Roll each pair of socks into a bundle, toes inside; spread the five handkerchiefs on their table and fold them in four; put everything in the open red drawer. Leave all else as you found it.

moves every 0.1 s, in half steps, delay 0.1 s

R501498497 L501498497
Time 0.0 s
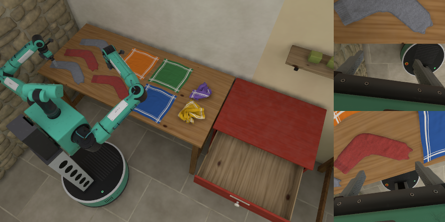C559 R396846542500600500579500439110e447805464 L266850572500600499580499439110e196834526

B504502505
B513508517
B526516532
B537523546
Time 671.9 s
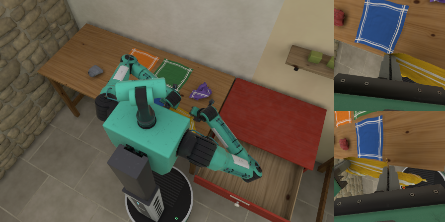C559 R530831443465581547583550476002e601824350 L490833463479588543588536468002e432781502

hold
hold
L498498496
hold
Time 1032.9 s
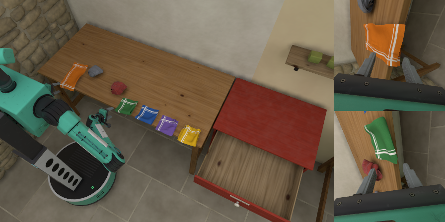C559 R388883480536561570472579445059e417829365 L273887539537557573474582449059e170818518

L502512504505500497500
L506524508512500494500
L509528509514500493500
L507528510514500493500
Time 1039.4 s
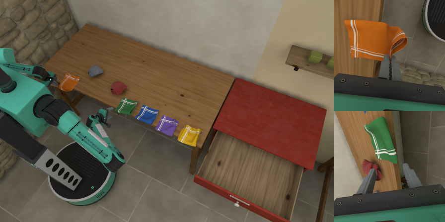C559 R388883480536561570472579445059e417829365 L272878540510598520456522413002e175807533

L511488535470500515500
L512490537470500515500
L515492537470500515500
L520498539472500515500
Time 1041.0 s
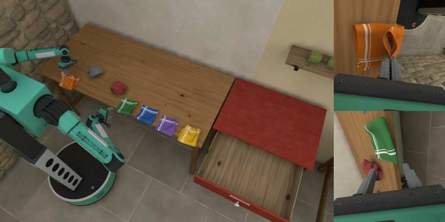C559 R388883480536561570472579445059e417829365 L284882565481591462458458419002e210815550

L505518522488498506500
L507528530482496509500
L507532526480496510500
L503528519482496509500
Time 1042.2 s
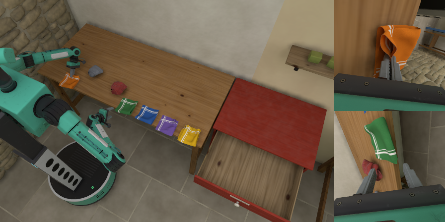C559 R388883480536562570472579445059e417829365 L286898574473574439470433432002e235821551

hold
hold
L499500498
L500502500500500500510
L499500498500500500505
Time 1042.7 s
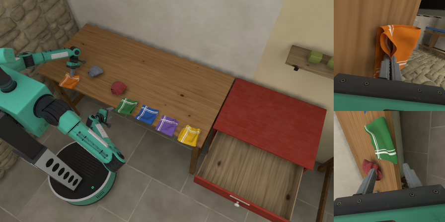C559 R388883480536561570472579445059e417829365 L286898574473574439469433432002e235822551

L496496497
L496494497500500500505
L498494496500500500510
L498494496
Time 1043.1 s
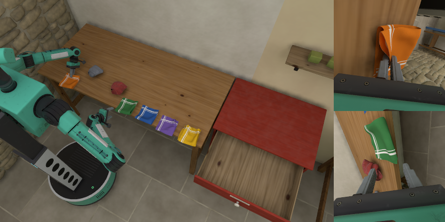C559 R388883480536561570472579445059e417829365 L285898574473574439470433432009e235822551

L498494496
L503494505
L507496514
L510498520
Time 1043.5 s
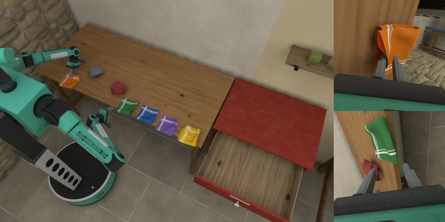C559 R388883480536561570472579445059e417829365 L286897574473574439470433432015e235821551

L510500520
L510500520
L510500520
L510500520
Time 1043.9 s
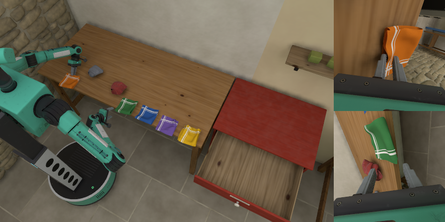C559 R388883480536561570472579445059e417829365 L288897579473574439470433432015e242820552

L509496518502500499508
L502478504511504495500e471484510
L495458489522506491510
L487448484526506489500
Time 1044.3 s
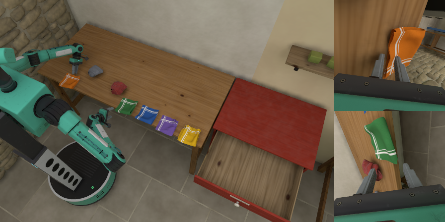C559 R388883480536562570472579445059e417829365 L290896583473575440469434432023e244818553

L487450484523506488500
L493468490513504491500
hold
hold
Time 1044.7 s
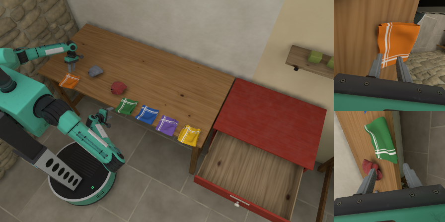C559 R387883480536561570472579445059e417829365 L288886580477587456460450423030e226814554

hold
L498498496
hold
L496496493505500497503
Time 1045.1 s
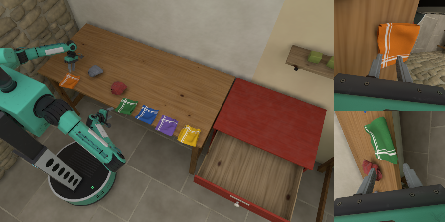C559 R388883480536562570472579445059e417829365 L289886580477587455460450423030e226814554

L494490488517498494500
L491486482522498491500
L487484480523498488500
L489486479522498486504
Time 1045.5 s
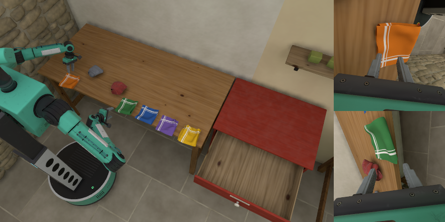C559 R388883480536561570472579445059e417829365 L288885578481592464459460418033e218814553

L489490479523498488500
L490492476523498488503
L490492476523498488500
L489494474523498488500
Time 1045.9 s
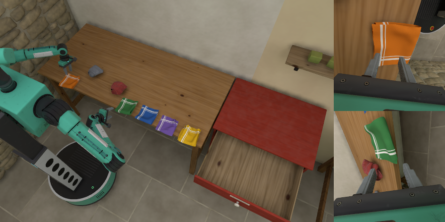C559 R388883480536561570472579445059e417829365 L286883574489597479457477413040e206812550

L488494472525498487500
L486496473523498488505
L486496473523500488500
L487500471525500487500e456488480
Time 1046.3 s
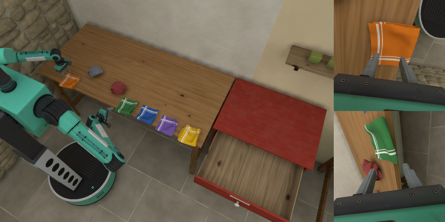C559 R388883480536561570472579445059e417829365 L283881568499600500457499410045e195811545

L486500469528498485500
L484502463531498486504
L481504458533498485500
R499498498502500499500 L479506455533498485500
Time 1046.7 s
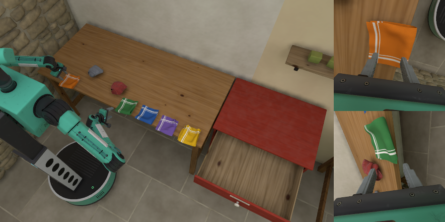C559 R388883480536561570472579445059e417829365 L280882561509597521459523412049e185809540

R502500499505498497500e490504489 L479506455533498485500
R504502500507498496500e482506482 L480508456532498484504
R506506499509500495500e480506483 L480510456532498484500
R509508500509500495500e480506483 L483510462533498485500
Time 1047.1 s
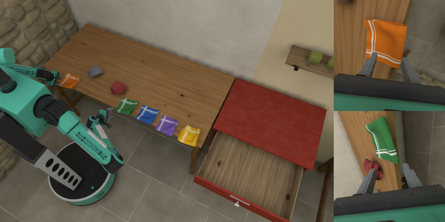C559 R388884480536559572473580447059e415830363 L276883553518589542463545419053e176810531

R513510503509498495500e479508481 L485512467533498485500
R514514502509498495500e473510478 L491512478535498484505
R516516501509498495500e464512473 L494512485535498484500
R518518500507498496500e456516471 L496512493531498486500
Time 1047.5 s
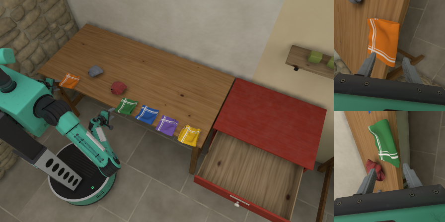C559 R391886481537552577477585453059e410831359 L273887544528571564472570435058e171815523

R520520499507498496500e450518472 L499516498526498489500
R522522500509500495500e443520473 L504520503522498491500
R522524500509500495500e438524476 L505524504522498491500
R523524502509498495500e433526478 L504528507522498491500
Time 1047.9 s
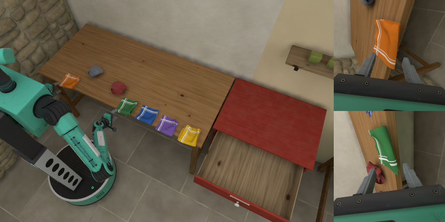C559 R395891481538547580480588458059e400835353 L273890543533554577479584450058e172822518

R523524502509498495500e426528482 L504532507520498492500
R525524501509498495500e419532487 L507534510520498492500
R525526501509498495500e411534494 L506536512520500492500
R520520499e428526499 L505528511517500494500
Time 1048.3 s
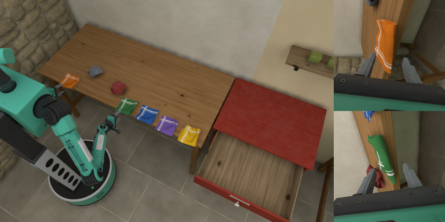C559 R400896482538541583483591463059e384841349 L274897545535541585485591462058e176830515

Re464512500
R501500497e491504500
Re500500500 L499498498
Re501500502
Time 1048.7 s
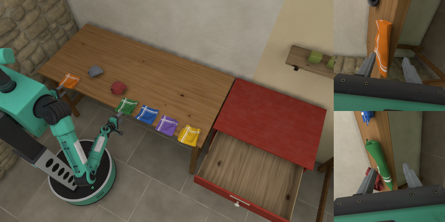C559 R403900482538538584485592465059e374845349 L275901547536531588488595471058e179833513

R500498500502500499500e501500502
hold
R503498505500500500503 L503498505500500500504
R508498516e502512513 L506496517
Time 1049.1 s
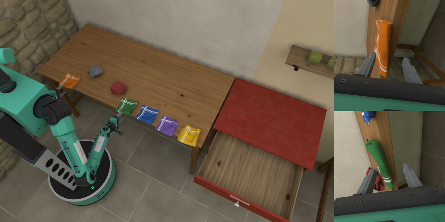C559 R403899482538537585485593466059e374845349 L275901547536531588488595471058e179833514

R510496524e495518521 L510494524
R512496528e498516523 L511494526
R512494528500500500504e503516523 L510494524500500500504
R511494526e503516523 L511494526
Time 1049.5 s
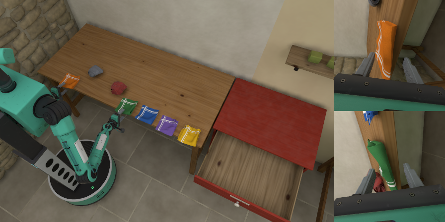C559 R406899488538538584485593465066e375848353 L277901552536531588488595471066e180833515

R507492519500500500491e500512518 L509492518502500499490
R504492507 L503492505
R499490498500500500487 L499490498500500500482
R497488495e491500496 L498488496
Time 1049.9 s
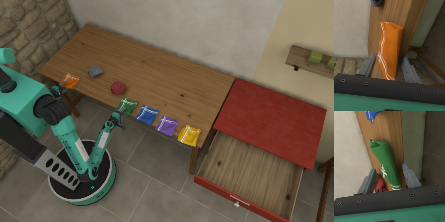C559 R407898491538538584485593465048e375850356 L278899556536531588488595472048e181833517

R498488496502500499491 L500488496500500500491
R498488496 L500488496
R498492496500500500490e494500496 L499494498500500500490
R500500496e485502501 L499502498
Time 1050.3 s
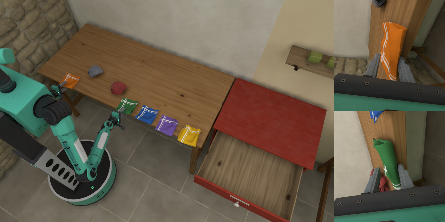C559 R407895491538537585485593466038e373850355 L278897555536531588488595471038e180832517

R498506496500500500491e479506502 L500506496500500500491
R497508495e479506502 L499508494
R499508494500500500490 L498508496500500500491
R500508496 L498508496
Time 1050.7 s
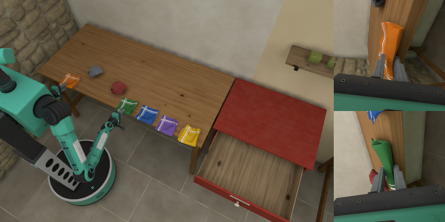C559 R407896490538538585485593465019e369851355 L278899555536531588488595471019e181832517

R498508496500500500494 L500508496500500500495
R498508496501500502494 L500508496500500500495
R498506496501500502495
L499502498
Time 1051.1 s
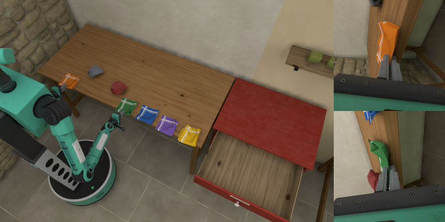C559 R406898489538538585485593466003e367851355 L278901554536531588488595471004e181833516

hold
hold
hold
hold
R500490500496502502500 L499490498495500503500
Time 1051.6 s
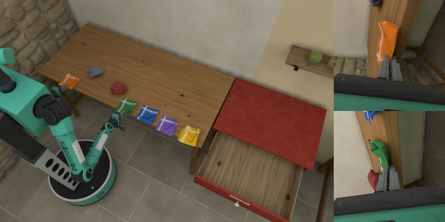C559 R406899489538537585485593466003e366852355 L278901554536531588488595472004e181833516

R501480502495502503500 L500480500491502505500
R501476502493500504500 L501474502488502504500
R503474501493500504500 L501472502488502504500
R503472501494502501500 L504470503489502505500
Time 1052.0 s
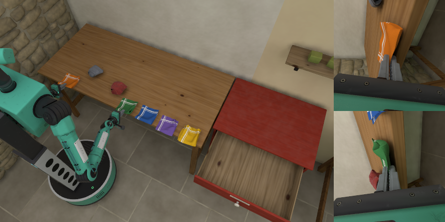C559 R407895490538542583483591462002e373850355 L278897555536538585486593465004e179830517

R501472502494502501500e544486502 L504472503489500505500
R500472504495500503500 L501472502491500505500
R502472504495500503500 L502472504491502505500
R502472504493500504500 L504470503490504503500
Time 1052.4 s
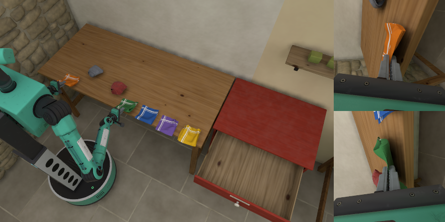C559 R407890491538545581481589459002e383846355 L279892556535544583482590459004e177826520

R502470504491502505500 L504470503490502503500
R505468504491502505500 L505468504493502504500
R503468505493502504500 L505466506493504504500e497474520
R504468507493502504500 L505466506491504505500
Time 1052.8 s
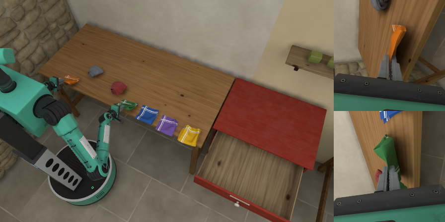C559 R408882492537552577478585453002e392843357 L280885557535552578479586453004e176821523

R505468506491502505500e544486520 L505466506491504505500
R504466507491500505500e545486522 L506468504493504504500
R503468505493500504500e538488521 L506468504493502504500
R503468505493502504500 L505470502493502504500
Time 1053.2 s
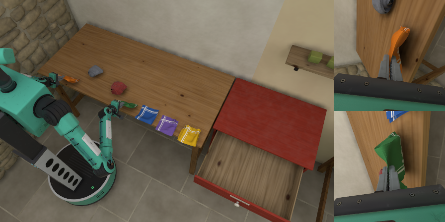C559 R409876494536557574475582449002e401841361 L281878559535557574475582449004e175816526

R503470505491502505500 L505470502493504504500
R503474501491502505500 L504474500491504505500
R502474499493502504500 L505474497491502505500
R499476498495500503500 L506476495495502503500
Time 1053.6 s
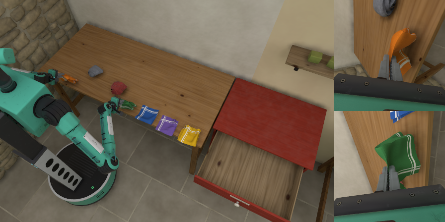C559 R409870495535563569471577444002e407839365 L283872559535563569471577443004e174812529

R499478498 L509478491
R501478497498500501500 L516480487498500501500
R501480497 L524480485
R501480497498500501500 L531478482498500501500
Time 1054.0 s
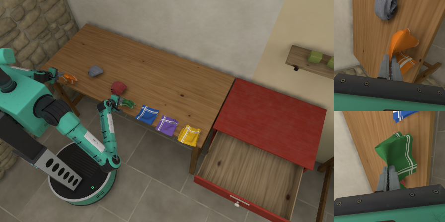C559 R410865495535565567470576442002e409838367 L286867558534565567470576442004e176812531

R501480497496500502500e518490509 L537480476496500502500
R501480497e518488509 L542482476
R503482496498500501500 L547482474498500501500
R502482495498500501500 L553482468498500501500
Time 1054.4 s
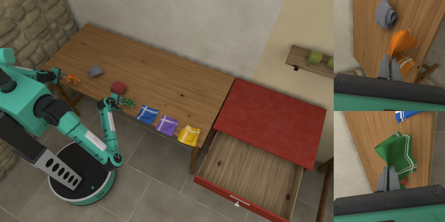C559 R410861495534567566470574440002e412836368 L294863553534567566469574441004e184817534

R502484495498500501500 L559482465498500501500e574540521
R502484495496500502500 L562484464498500501500
R503484496 L567484464496500502500
R502486495498500501500 L570486462
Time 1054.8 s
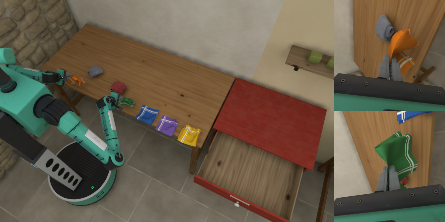C559 R410858494533568565469573439002e415834369 L306860547533568565469573440004e199826538

R502488495498500501500 L574486460498500501500
R502488495498500501500 L577488456498500501500
R502488495498500501500 L580490455498500501500e609530498
R501490493496500502500 L582490454498500501500
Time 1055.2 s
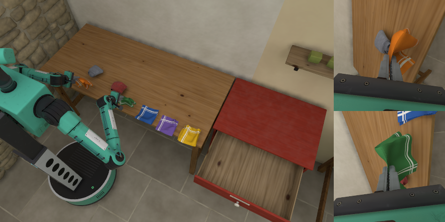C559 R411855493533570564468572438002e416833369 L325857537532570564468572438004e221836538

R501492493 L577492456498500501500
R500494496 L546494472
L513496491
hold
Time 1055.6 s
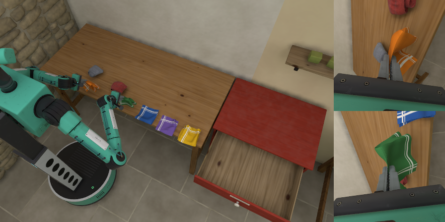C559 R412854492532571563468571437002e418831369 L339856530532571563467571437004e241841536

hold
hold
L499498498
hold
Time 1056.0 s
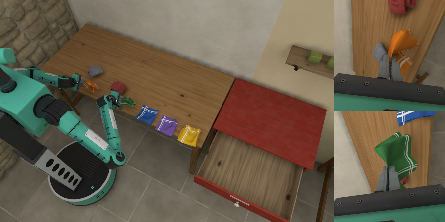C559 R412854492532571563468571437002e418831369 L338856530532571563468571437004e241840536

R498498501
hold
hold
hold
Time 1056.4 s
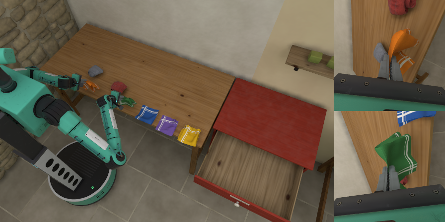C559 R412854492532571563468571437002e418831369 L339856530532571563468571437004e241841536

hold
hold
hold
hold
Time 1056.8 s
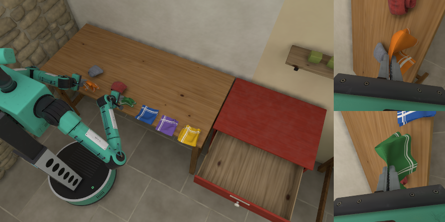C559 R412854492532571563468571437002e418831369 L339856530532571563468571437004e241840536

hold
hold
hold
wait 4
B500497500
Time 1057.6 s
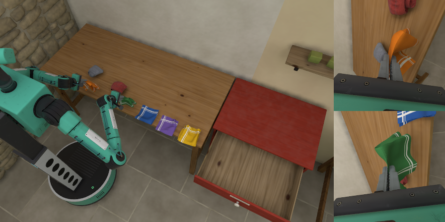C559 R412854492532571563468571437002e418831369 L339856530532571563468571437004e241840536

B500492500
B500486500
B500481500
B500476500
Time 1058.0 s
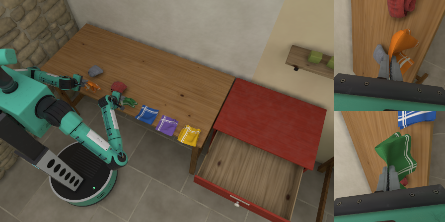C559 R415854491533571563468571437002e421832368 L342856528532571563468571437004e244840535

B500471500
B500466500
B500462500
B500458500
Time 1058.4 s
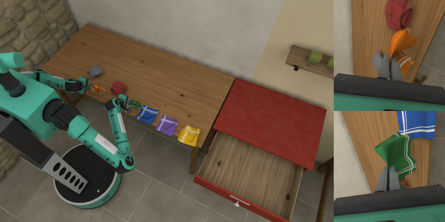C559 R427854485533571563468571437002e432831362 L354856522532571563468571437004e255840529

B500453500
B500449499
B500446499
B500442500
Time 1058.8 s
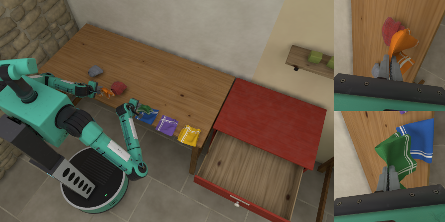C559 R444854476533571563468571437002e450831353 L370856514532571563468571437004e273840520

B501439500
B501436500
B500434500
B500432500
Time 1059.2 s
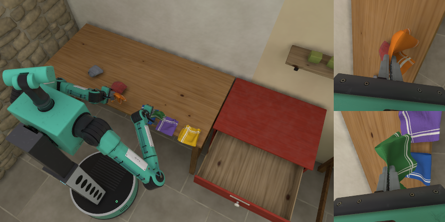C559 R468854464533571563468571437002e473831341 L394856502532571563468571437004e297840508

B500430499
B500428499
B500427500
B500427500
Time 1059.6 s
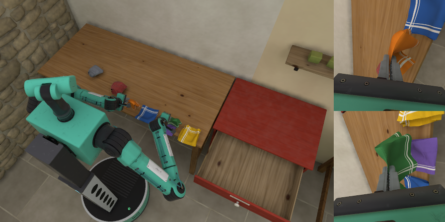C559 R499854448533571563468571437002e501831326 L426856486532571563467571437004e325840494

B500427500
B500426500
B500426500
B500427499
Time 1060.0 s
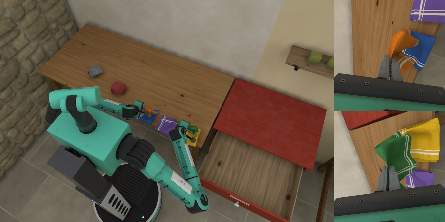C559 R528854433533571563468571437002e530831312 L454856471532571563467571437004e353841479

B500428499
B500430500
B501432500
B501434500
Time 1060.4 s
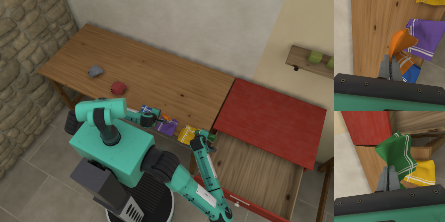C559 R556854418533571563467571437002e558831297 L483856456532571563467571437004e382840465

B500436500
B500440500
B500443499
B500446499
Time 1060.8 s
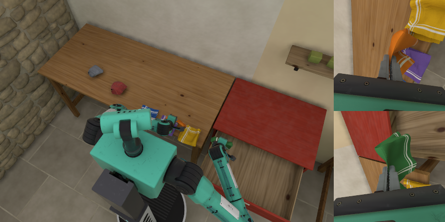C559 R581854406533571563467571437002e583832284 L507856444532571563467571438004e407840452

B500449500
R497498499 B500453500
B500458500
B500462500
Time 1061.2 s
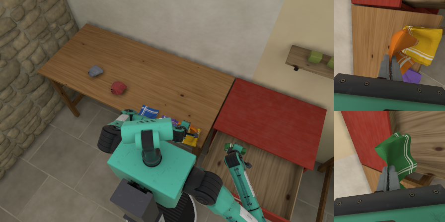C559 R600854396533571563467571437002e603832274 L527856434532571563467571438004e427840441

B500467500
B500472500
B500476500
B500481500
